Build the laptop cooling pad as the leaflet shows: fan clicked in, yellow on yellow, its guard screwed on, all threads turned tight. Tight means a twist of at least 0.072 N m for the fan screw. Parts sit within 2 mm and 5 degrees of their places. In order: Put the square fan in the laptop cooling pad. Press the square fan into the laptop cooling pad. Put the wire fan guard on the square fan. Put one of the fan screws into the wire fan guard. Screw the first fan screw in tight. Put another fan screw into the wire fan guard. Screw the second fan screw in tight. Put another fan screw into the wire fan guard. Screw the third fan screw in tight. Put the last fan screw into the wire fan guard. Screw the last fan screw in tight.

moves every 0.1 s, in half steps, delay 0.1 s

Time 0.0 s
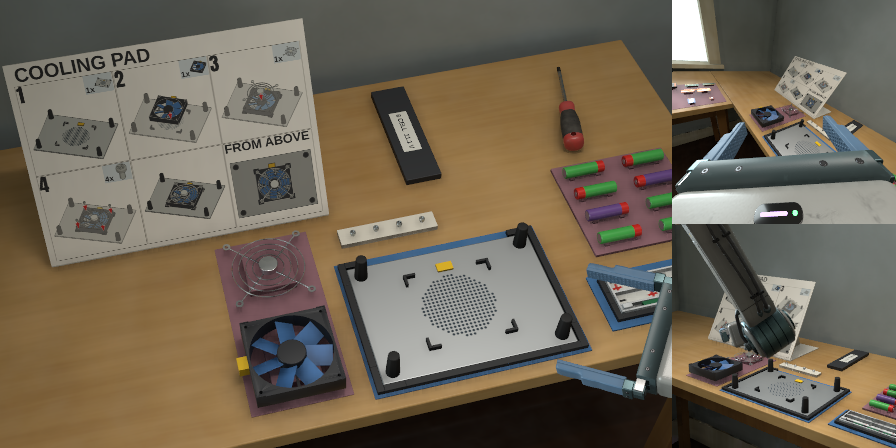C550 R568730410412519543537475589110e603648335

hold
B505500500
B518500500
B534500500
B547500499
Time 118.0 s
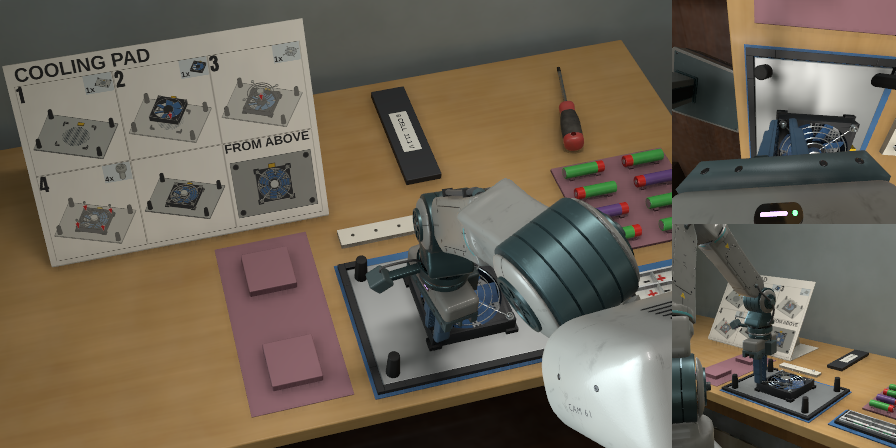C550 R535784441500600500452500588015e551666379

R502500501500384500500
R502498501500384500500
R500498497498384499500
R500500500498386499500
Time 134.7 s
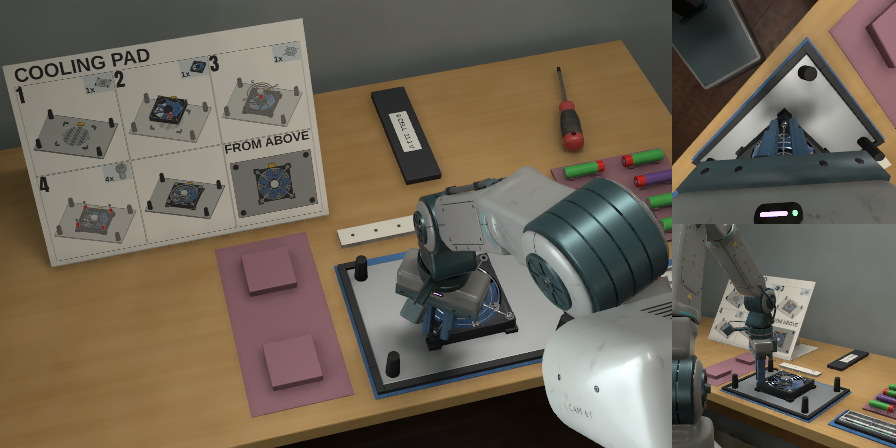C550 R535784441500600500406500533015e557664382

R502500501500386500500e525496517
R500500500498384499500
R498500499498384499500
R500500500500384500500
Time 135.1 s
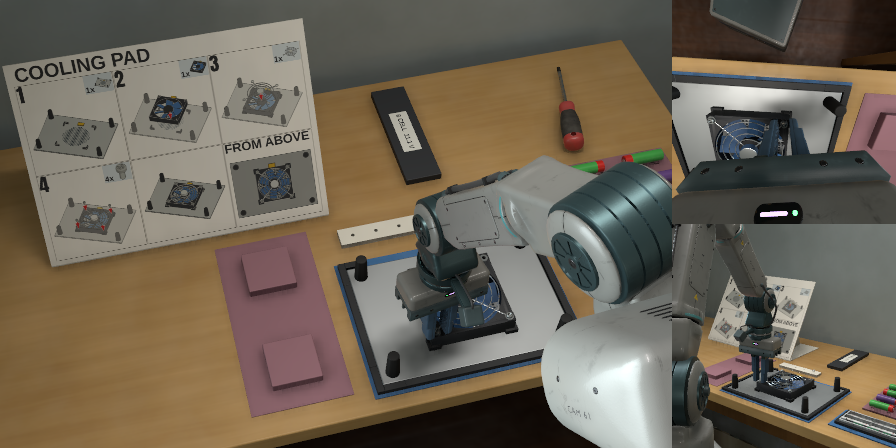C550 R535784441500600500412500453015e563663386

R500498500500384500500
R500498500500384500500
R500500500500384500500
R502500501500384500500e523500516
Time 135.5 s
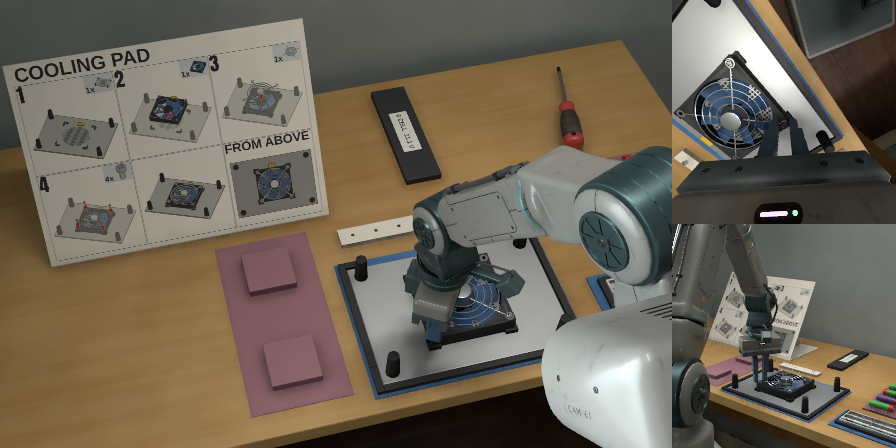C550 R535784441500600500476500403015e569662390

R501500498500384500500
R500500500500384500500
R500500500500384500500
R500500500498384499500
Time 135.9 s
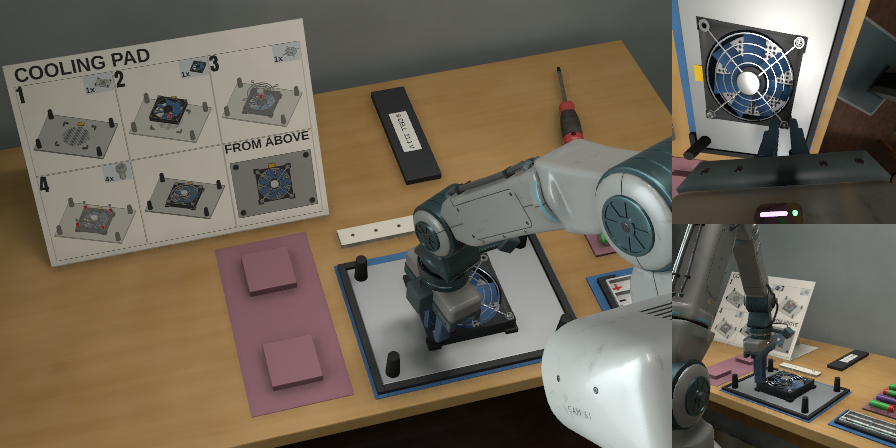C550 R536784441500600500556500417015e574662393

R501500498498384499500
R500500500500386500500e525504517
R500500500500386500500
R500500500500384500500
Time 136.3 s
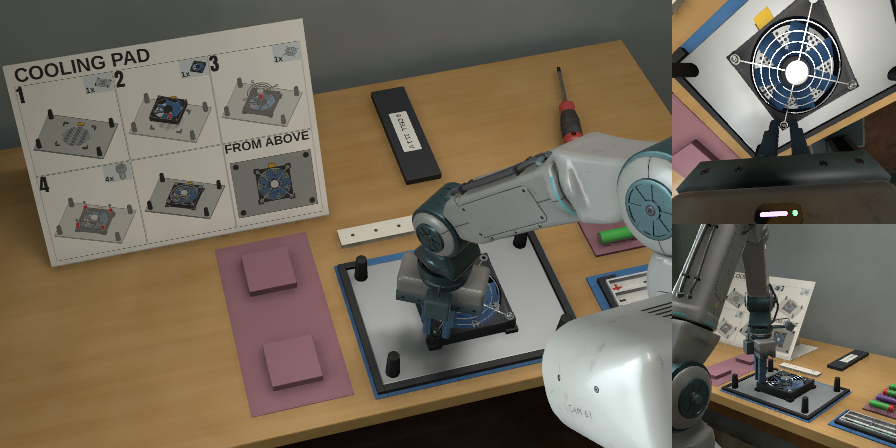C550 R536784441500600500599500484015e580663397

R502500501499386502500
R500498500499398502500
R500498500500436500500
R500500500500474500500
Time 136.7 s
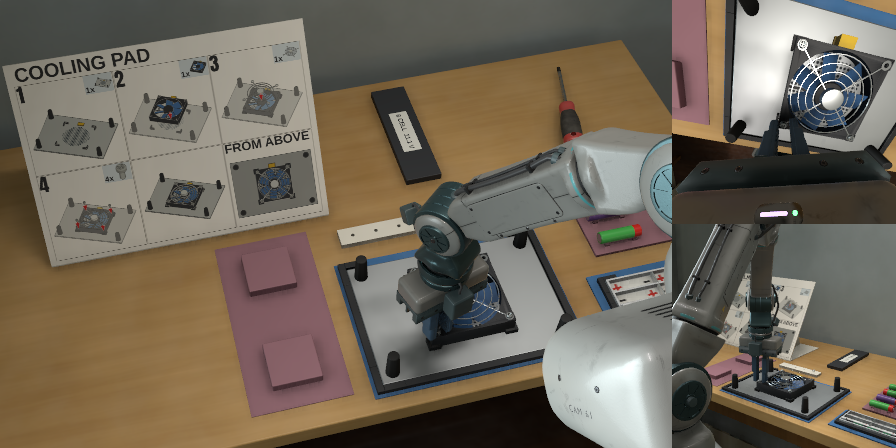C550 R536783441500600500582500557015e586665402

hold
R500500500500500500485
hold
hold
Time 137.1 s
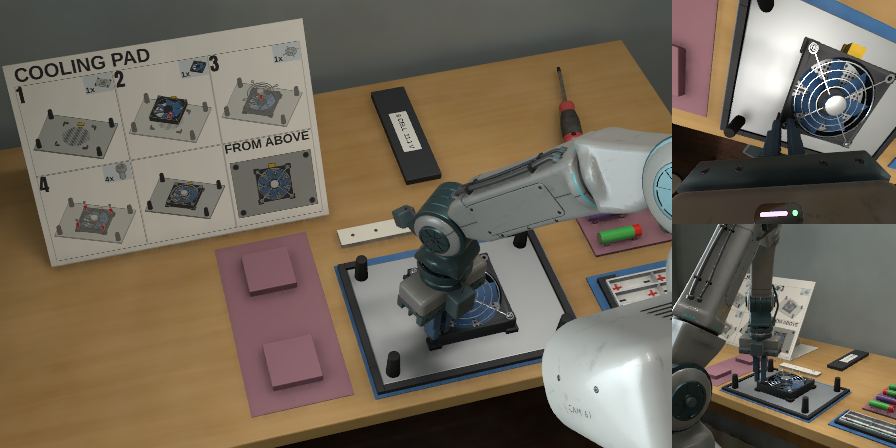C550 R536784441500600500579500561008e587665402

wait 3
R500500500500546500500e483492487
R500500500500594500500
R500500500500616500500
R500500500500616500500
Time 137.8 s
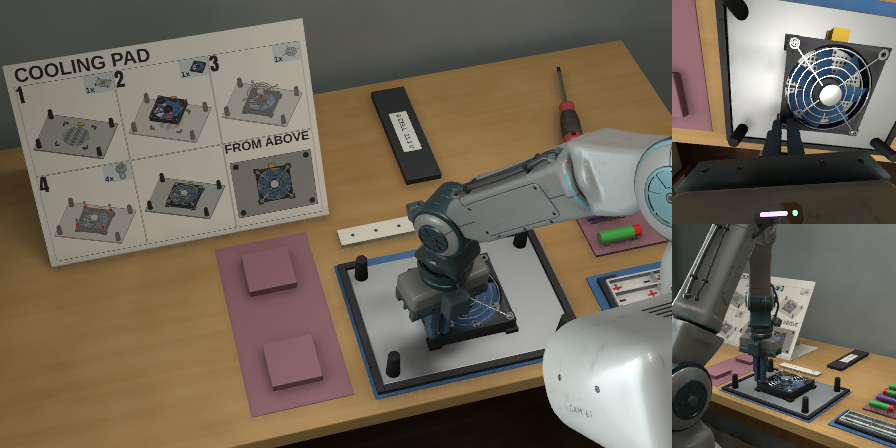C550 R536784441500600500594500533007e584664400

R500500500500616500500
R500500500501616498500
R500500500501616498500
R500500500500616500500
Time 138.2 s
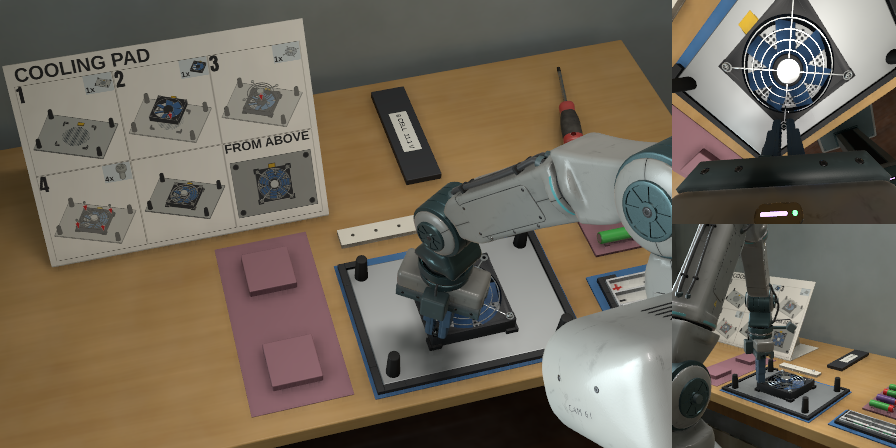C550 R536784441500600500588500452007e578663396

R500500500500616500500
R500500500500616500500e467498477
R500500500500616500500
R500500500500616500500
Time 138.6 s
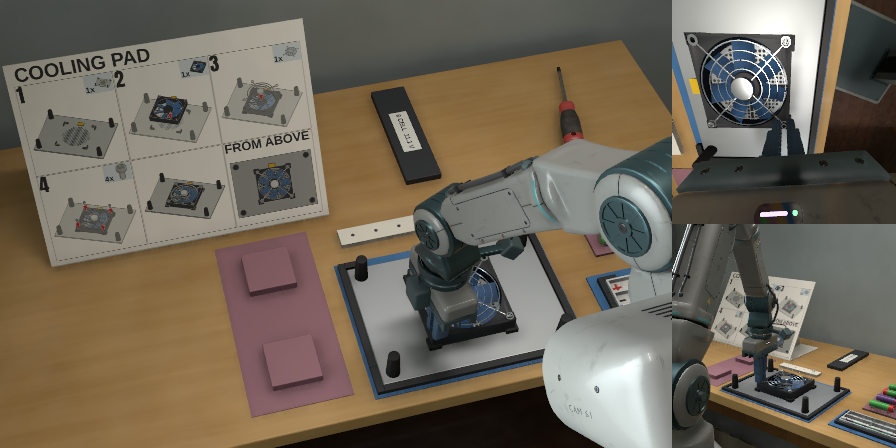C550 R536784441500600499524500403007e573662392

R499500502500616500500
R499500502500616500500
R499500502501616498500
R499500502503616500500
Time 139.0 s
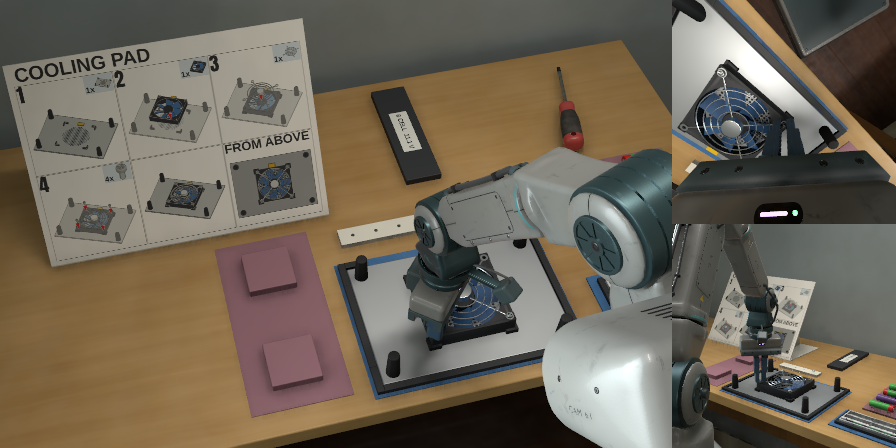C550 R536784441500600499444499417007e567662389

R499500502502614501500
R499500502502614501500
R499500502500616500500e466506479
R499500502500616500500
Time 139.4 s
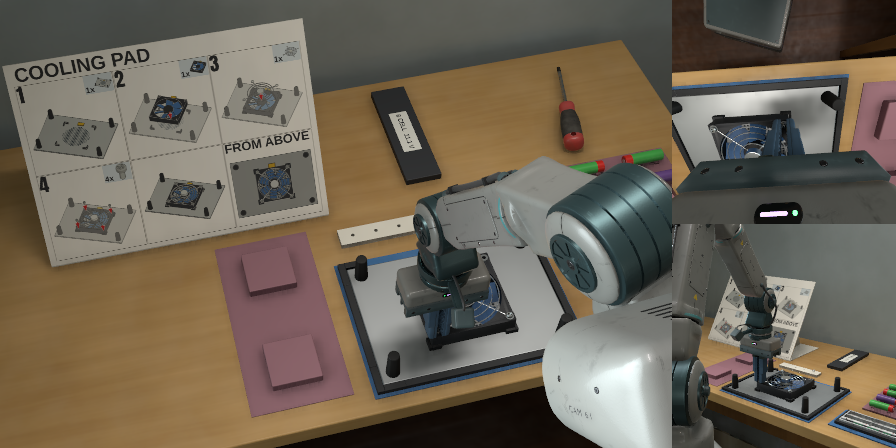C550 R536784441500600500401500485007e561663385

R499500502502616501500
R502500501502616501500
R502500501502616501500
R502500501500616500500
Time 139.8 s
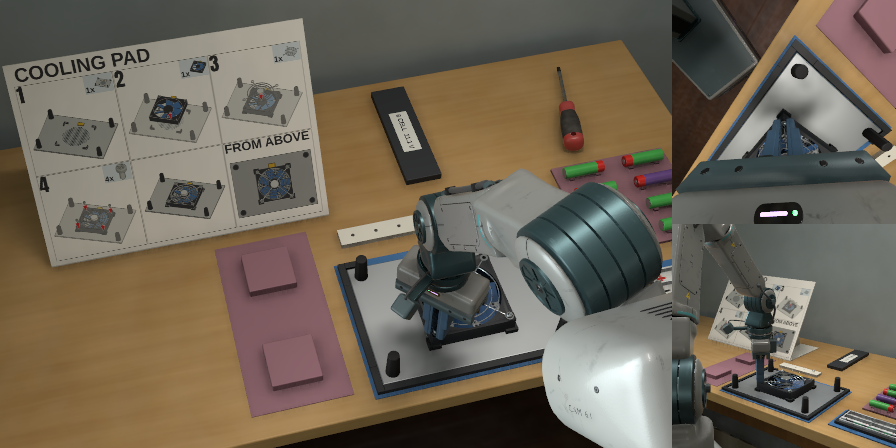C550 R535784441500600500422500563007e555665381

R502500501501616498500e458516475
R500500500501616498500
R500500500501616498500
R500500500502616501500
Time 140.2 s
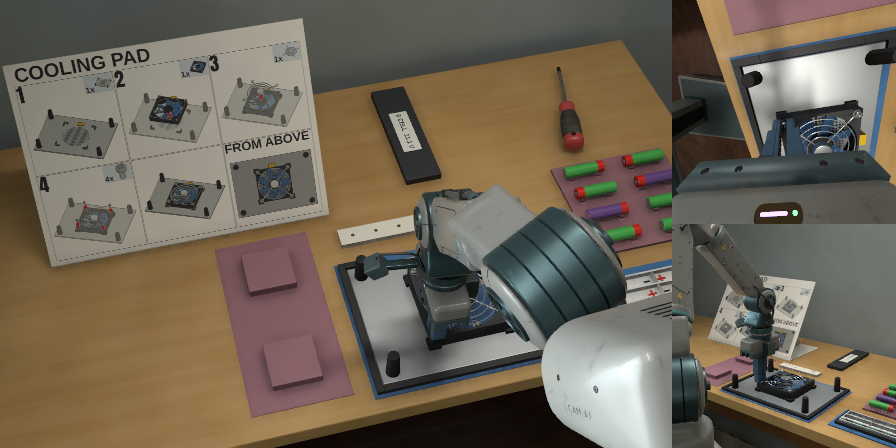C550 R535784441500600500494500600007e547668376

R500500500502616501500
R500500500500616500500e457528474
R501500498500614500500
R500500500501604498500
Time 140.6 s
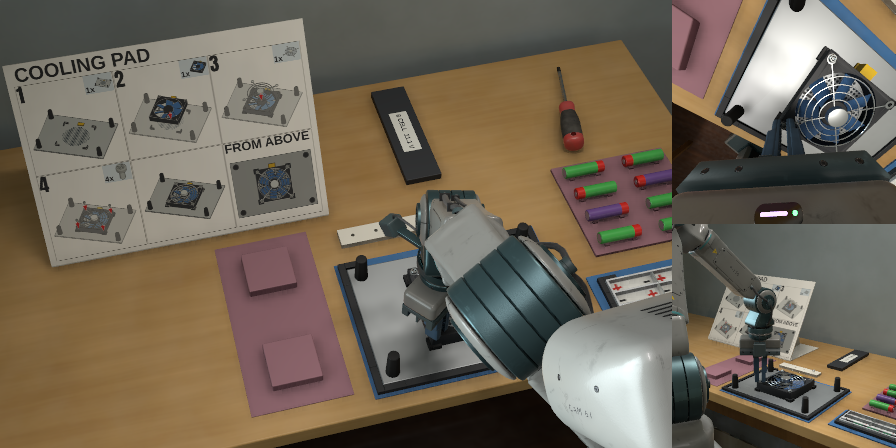C550 R535784441499600499570501572007e539672372

R500500500501566498500
R500500500500526500500
hold
hold
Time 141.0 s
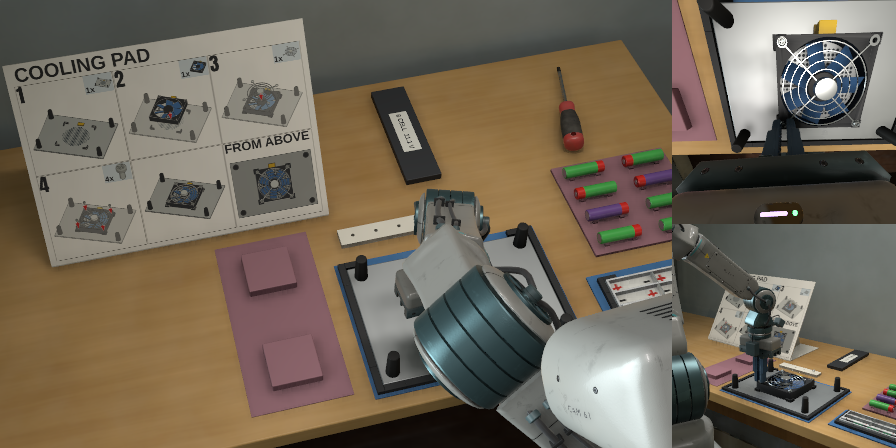C550 R535784441500600500595500530007e534676369

R500500500500500500510
R500500500500500500508
hold
hold
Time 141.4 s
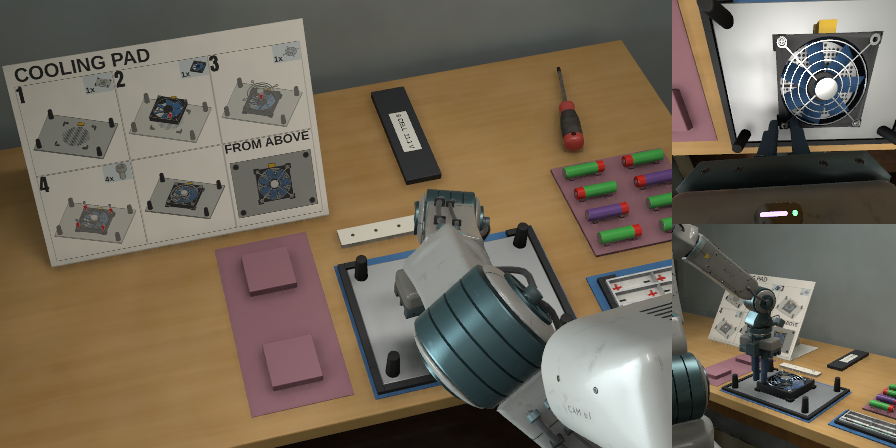C550 R535784441500600500596500529015e534676369

R502490501500498500505
R500472503500494500500
R499464517500474500500
R499470540500440500500
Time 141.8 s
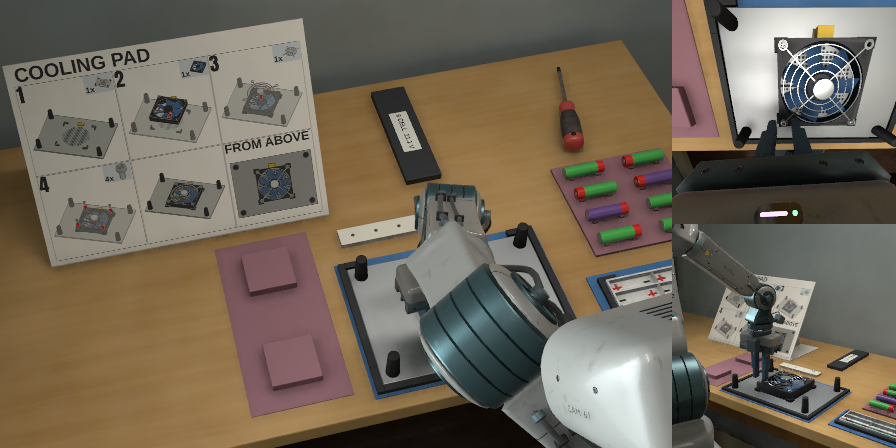C550 R535781442500600500594500533020e535675368

R500482558500412500500
R500492566498398499500
R499498567498394499500e521508564
R499500567500394500500e519512563
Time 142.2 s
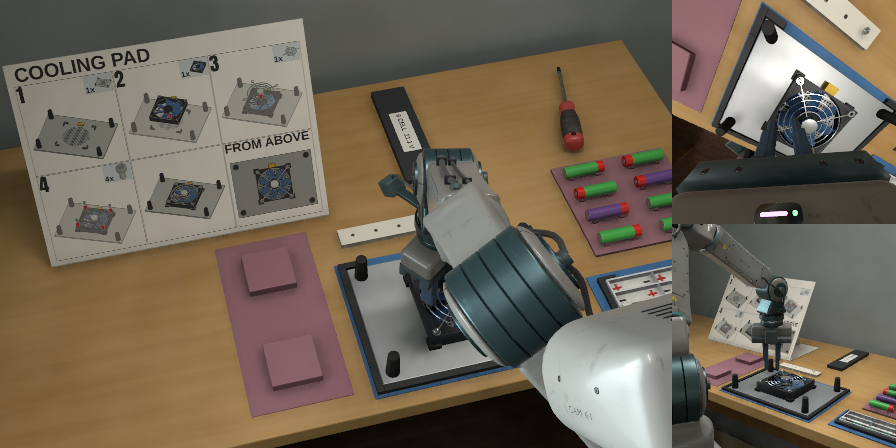C550 R535777453501600500557500582020e540673377

R499500567499394502500
R500500566500394500500
R499500567500392500500
R499500567500392500500
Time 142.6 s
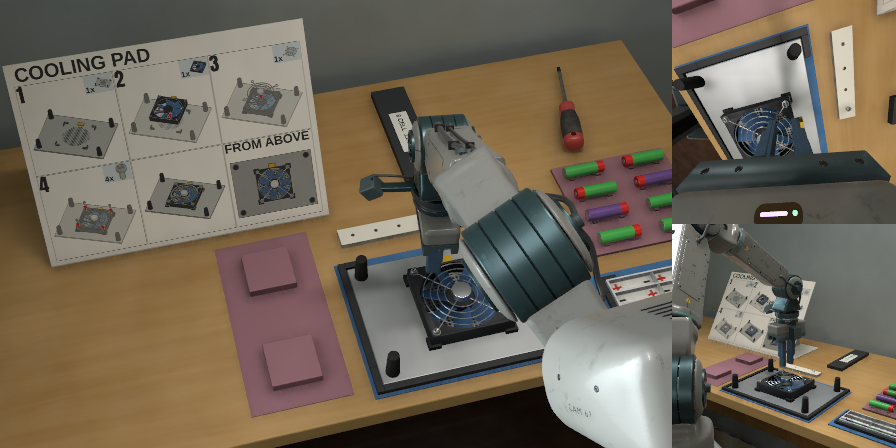C550 R535777467500600500484500599020e545676390

R499500567500394500500
R500502566500394500500
R500500566499394502500e524532557
R500502568499394502500
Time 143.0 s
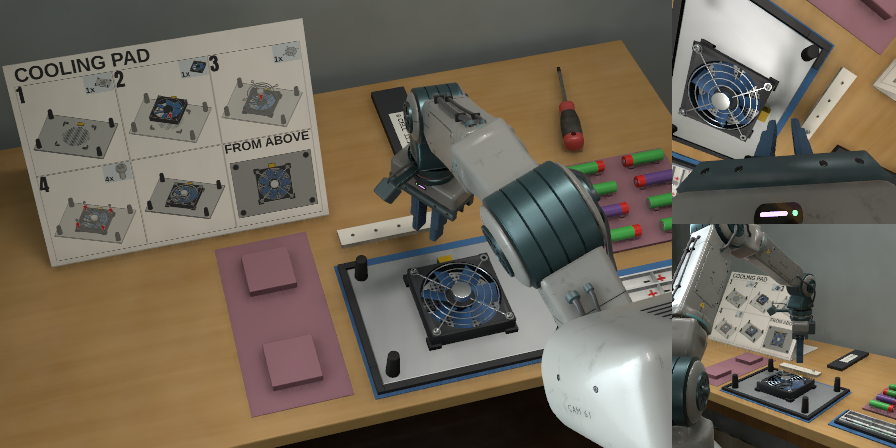C550 R534777481500600500420500560020e551680402

R498514562500394500500
R500530553500396500500
R499544537500418500500
R500548523500452500500
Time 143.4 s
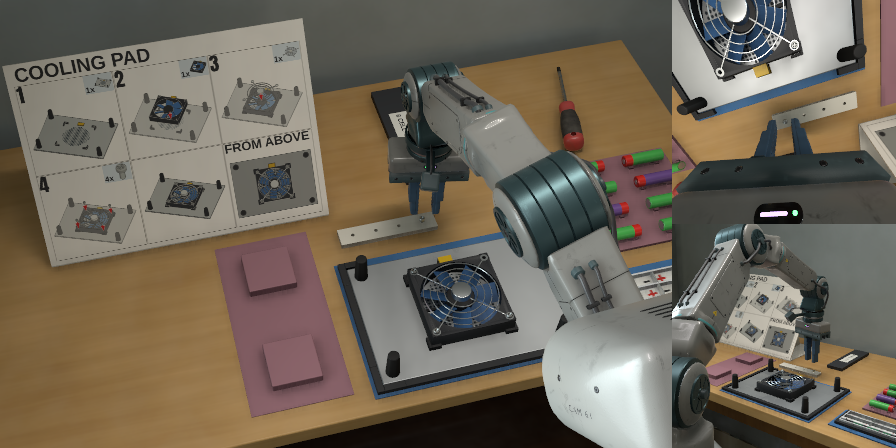C550 R534781493500600499400500490020e556689414

R498542509500480500500
R499530502
R500516500
hold
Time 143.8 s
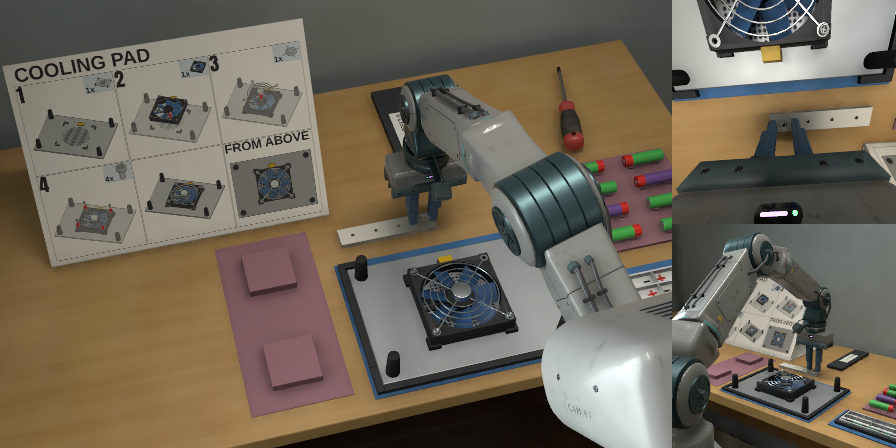C550 R534789495500600499403500476020e557694419

hold
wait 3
R500500500500500500480
hold
hold
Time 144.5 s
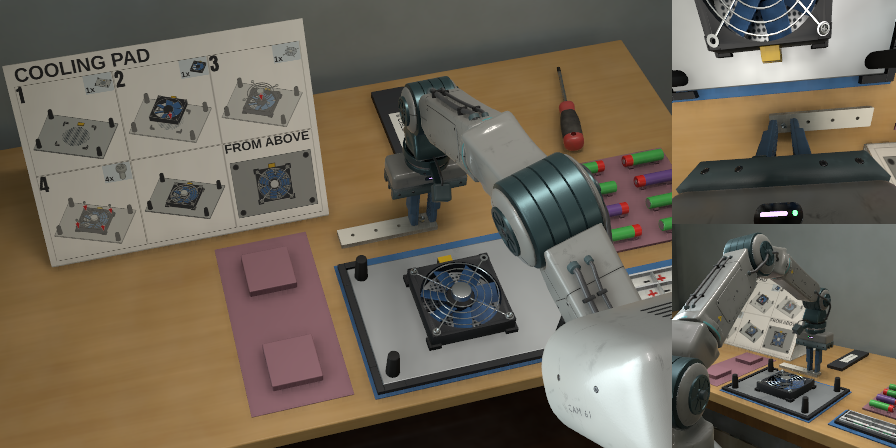C550 R534789495500600499403500476007e557695419

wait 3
R503482500500496500500
R503464500500486500500
R504452495500452500500
R507456491500418500500
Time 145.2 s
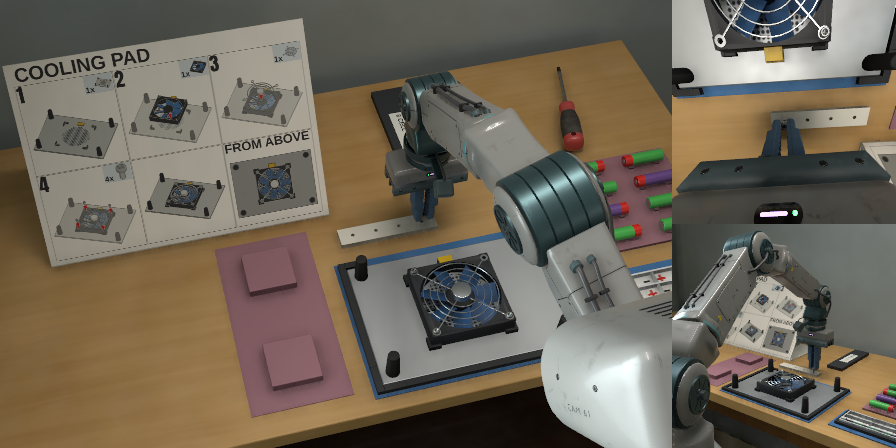C550 R534786495500600500404500472008e558693418

R513462487500398500500
R516470482500394500500
R519476479498394499500
R524482476498392499500e534468489
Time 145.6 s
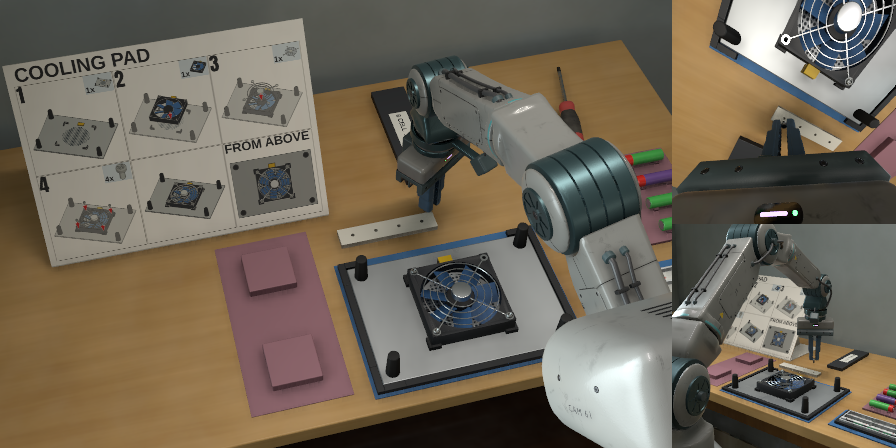C550 R536778493500600500441500419008e565686417

R526490472498392499500
R528496471500392500500
R526498472500394500500
R526498472500394500500
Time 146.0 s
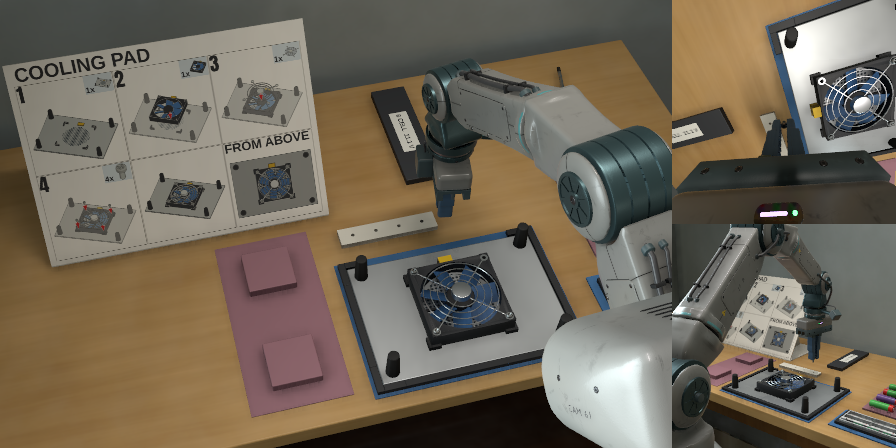C550 R541776487500600500514500401008e573679414

R526500470498392499500
R526500470497392500500
R528500471497392500500
R526500472500392500500e540482491
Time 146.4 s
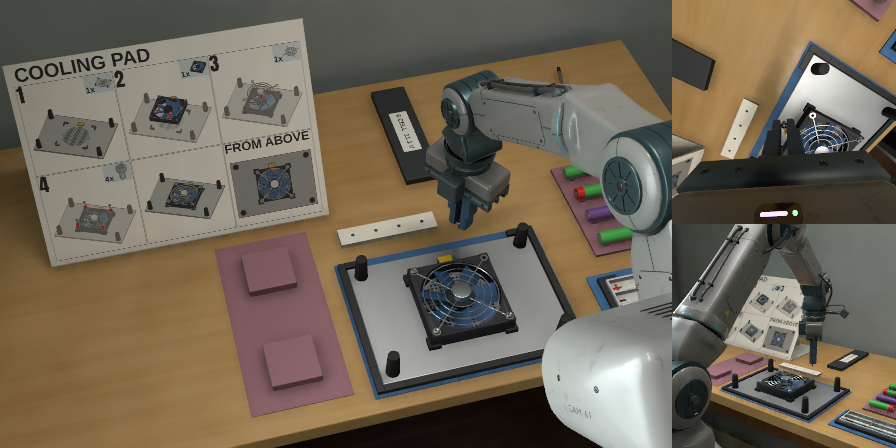C550 R547775481500600500579500439008e582675413

R526502472500392500500e539484489
R525506471500398500500e539488492
R524518476499418502500e534494499
R520524478499442502500e532500504
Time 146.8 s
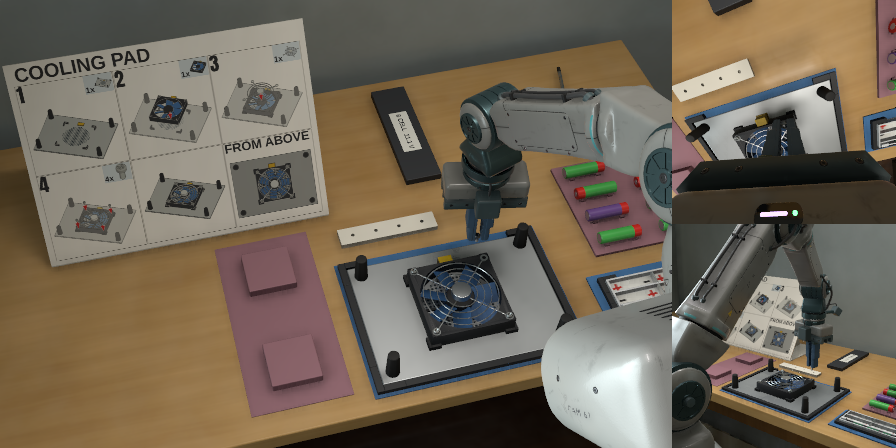C550 R552776476500600500599500510008e591671411

R511518486500470500500e524504506
R504508495500490500500e510504503
hold
hold
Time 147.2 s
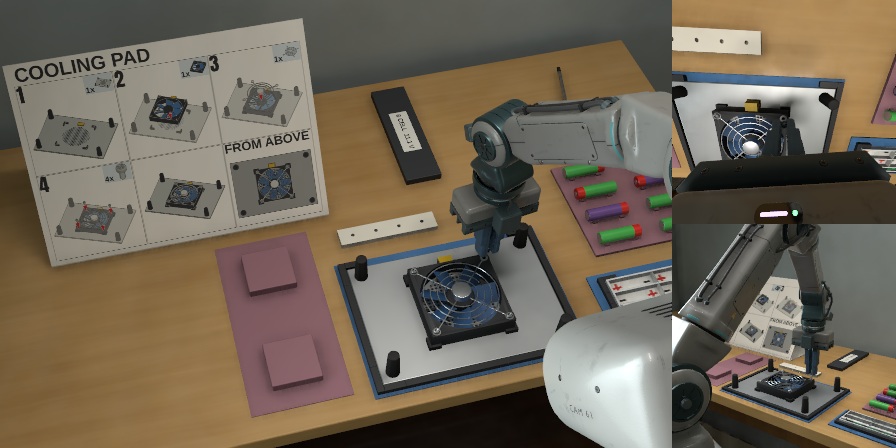C550 R555779473500600500593500536008e595672412

R503500500500500500500
hold
hold
hold
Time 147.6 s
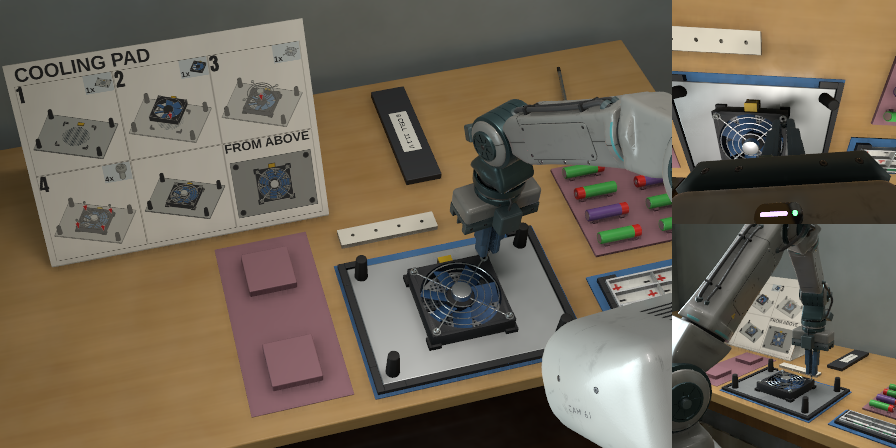C550 R555780473500600500593500537008e595672412

R499504502
R496508502e505508509
R497508500e510508510
R500504500e511506509
R500504500
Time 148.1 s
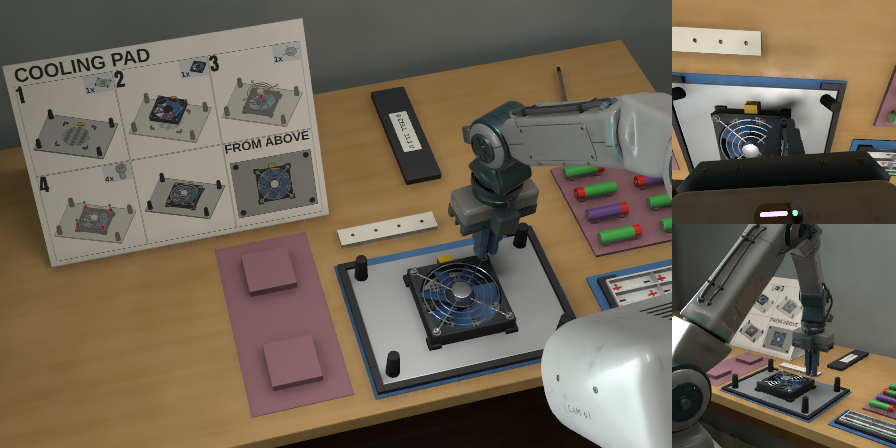C550 R555781473500600500593500536008e596673413

R500504500
R500504500
R500504497
R501508498
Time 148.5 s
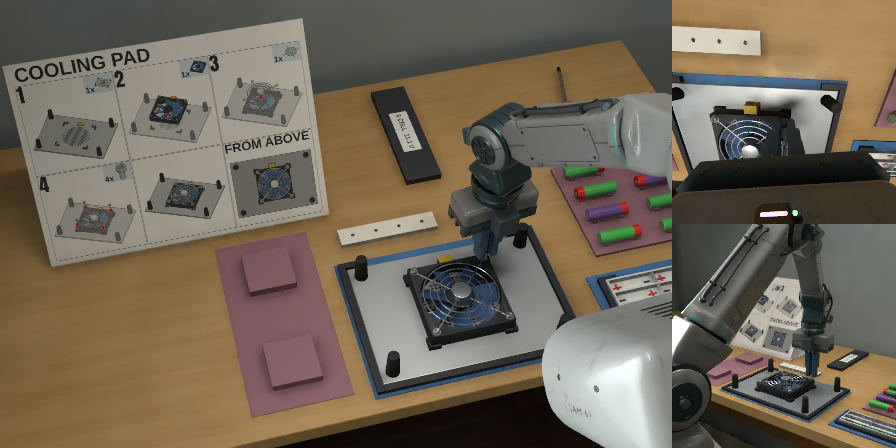C550 R555781473500600500593500536008e597673414

R501510498
hold
hold
hold
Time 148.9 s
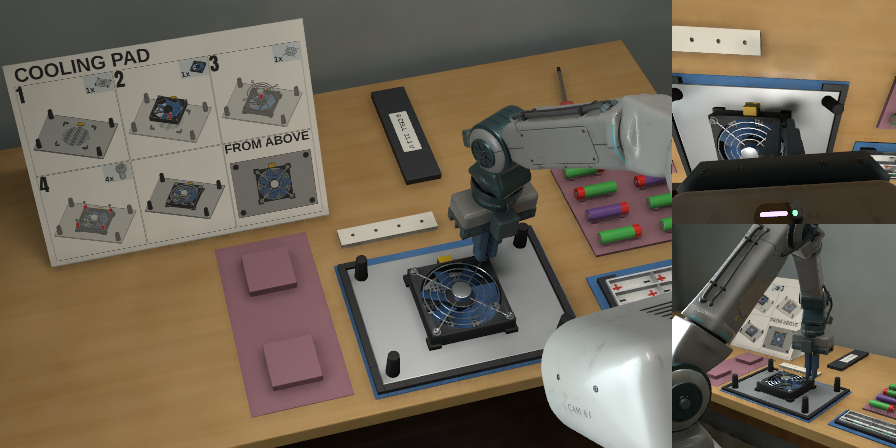C550 R555783473499600500593500536008e597674414

hold
R501502498
R501506498
hold
hold
